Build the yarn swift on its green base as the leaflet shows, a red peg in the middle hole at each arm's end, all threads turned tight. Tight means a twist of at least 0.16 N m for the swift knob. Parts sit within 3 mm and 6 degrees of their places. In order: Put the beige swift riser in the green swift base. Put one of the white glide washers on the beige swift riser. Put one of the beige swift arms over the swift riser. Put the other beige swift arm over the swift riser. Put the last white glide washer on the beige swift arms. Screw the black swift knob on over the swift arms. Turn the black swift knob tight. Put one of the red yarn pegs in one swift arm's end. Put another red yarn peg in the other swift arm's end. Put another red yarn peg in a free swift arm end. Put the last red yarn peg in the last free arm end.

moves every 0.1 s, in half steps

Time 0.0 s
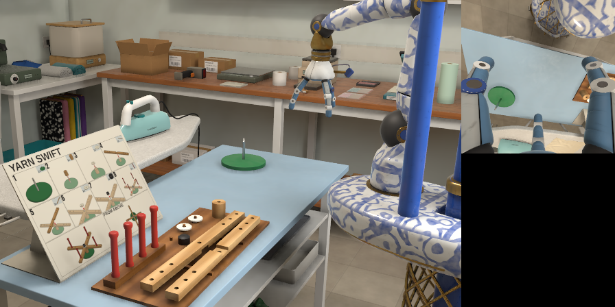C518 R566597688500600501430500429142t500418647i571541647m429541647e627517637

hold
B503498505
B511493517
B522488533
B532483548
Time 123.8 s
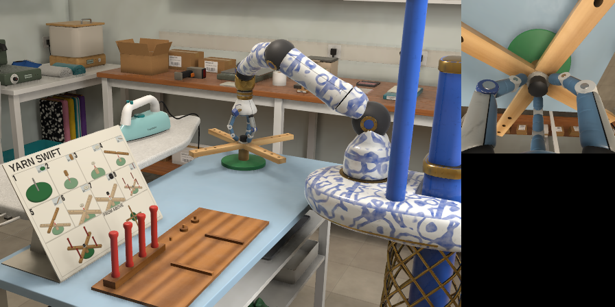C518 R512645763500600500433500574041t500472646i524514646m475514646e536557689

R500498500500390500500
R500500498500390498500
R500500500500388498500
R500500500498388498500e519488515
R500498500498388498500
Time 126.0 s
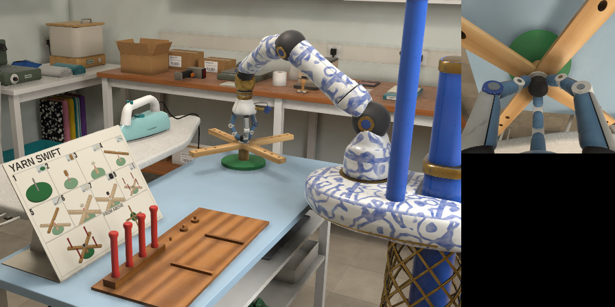C518 R511645763500600500422500437027t500479646i519511646m482510646e544551695

Rt500512495i485491493m513493493
R500498500500504500500t500513495i483490492m515492492
R500498500500528500500t500515493i481488490m518490490
R500498500500556500500t500516493i479488489m519489489
R500498500502582502500e481510485
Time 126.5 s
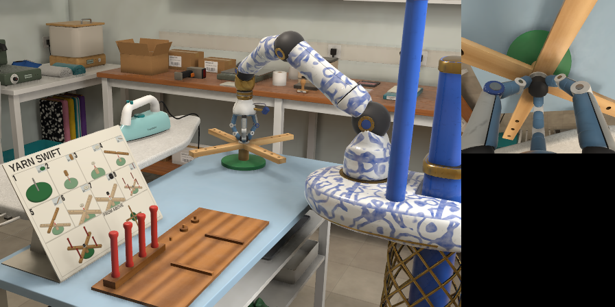C518 R511645763500600500408500461025t500480646i519511646m483510646e543552694

R500498500502600502500t500517492i477487487m520488488
R500498500500610502500t500519491i475486485m522486486
R500498500500612502500t500521489i473484483m524485484e479516485
R500498500502612502500t500522488i471484481m525484482
R500498500502612500500
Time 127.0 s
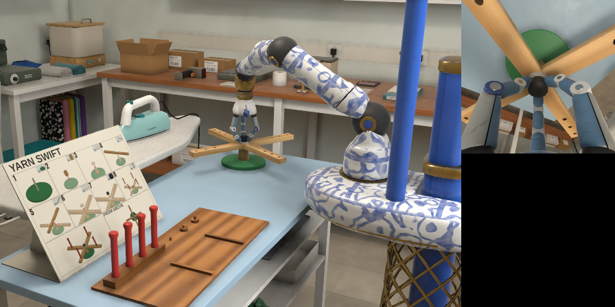C518 R511645763500600500417500556024t500480646i518511646m483510645e537556690

R500498500500610502500e479520485
R500498500500610502500
R500496500502612502500
R500496500502612502500
R500496500502612502500e482522487
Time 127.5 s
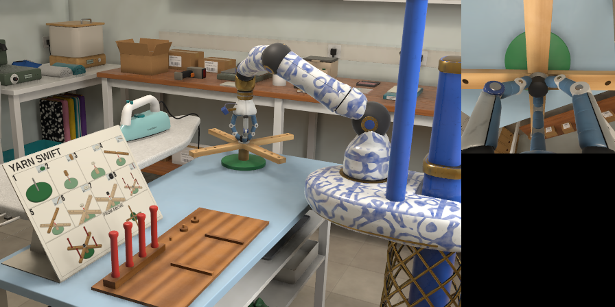C518 R512645763500600500503500600024t500480646i517511646m483510645e533561687

R500498500500610502500
R500496500500610500500
R500496500502612500500i473483482
R500496500502612502500e484522488
R500498500502604502500
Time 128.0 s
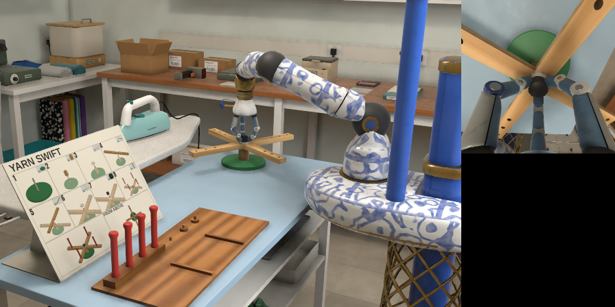C518 R512646763500600500586500551024t500480646i518510646m484511645e529566684

R500496502500566502500
R500496502500526500500
Ri471485481m523481484
hold
R500496502500504500500
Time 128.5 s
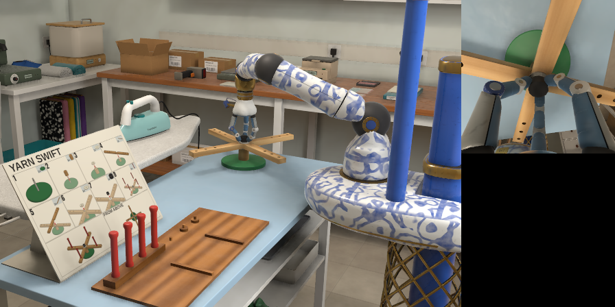C518 R512646763500600500594500533024t500480646i519509646m485512645e528568684

R498496502500526500500i470486480m522480483
R498496502502544500500
R500496502502534500500
Ri469487480m521479483
R500496502500504502500
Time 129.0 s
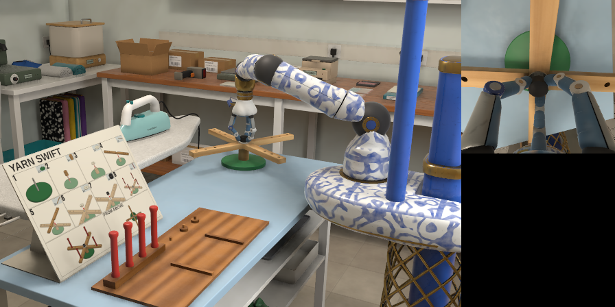C518 R512646763500600500599500512024t500480646i519509646m485512645e527569683

hold
Ri468489480m520478483
R498496502500504500500
R500496502500526500500e496510501
R500496502500544500500m520477483
